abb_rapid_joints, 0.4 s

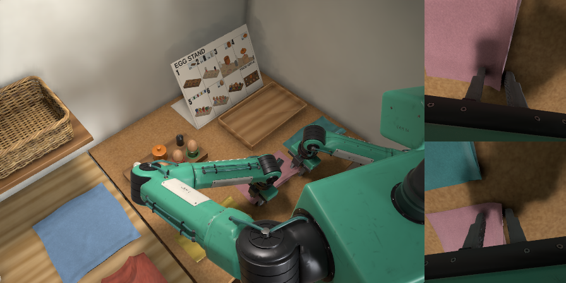R joints 28 31 -55 110 -141 96 -51, 470 -135 14, 7 3 -100, -94 -32 -7, 32. L joints 65 27 -105 114 55 -78 22, 406 64 14, 5 3 -100, -95 -31 -6, 31. Torso joints 719. Base. Camera -76 412 1070, 58 -21 -79, -33 -94 1
T_ROB_R: MoveAbsJ [28.2,31.5,-54.7,110.3,-141.1,95.8,-51.3], vmax, fine, tool0;
T_ROB_R: g_MoveTo 31.8;
T_ROB_L: MoveAbsJ [64.6,27.3,-104.9,113.8,54.7,-78.5,22.4], vmax, fine, tool0;
T_ROB_L: g_MoveTo 31.1;
Set_torso [719.4];
Set_base [0.0,0.0,0.0];

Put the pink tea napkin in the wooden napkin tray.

T_ROB_R: MoveAbsJ [28.3,31.4,-54.9,109.9,-141.4,95.6,-51.4], vmax, fine, tool0;
T_ROB_R: g_MoveTo 20.9;
T_ROB_L: MoveAbsJ [64.7,27.1,-104.9,113.4,54.7,-78.6,22.2], vmax, fine, tool0;
T_ROB_L: g_MoveTo 21.2;
